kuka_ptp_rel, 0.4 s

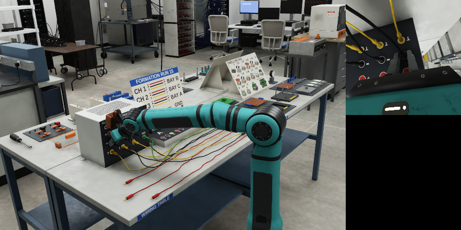R joints -7 -5 105 -20 33 27, 769 39 126, 74 -10 -67, 14 99 0, 21. Camera -305 1071 795, 54 -77 -35, -83 -56 -5

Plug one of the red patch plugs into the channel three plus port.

PTP_REL {A1 -0.59, A2 -2.04, A3 0.73, A4 0.25, A5 1.36, A6 -0.24}
GRIP(19.5)
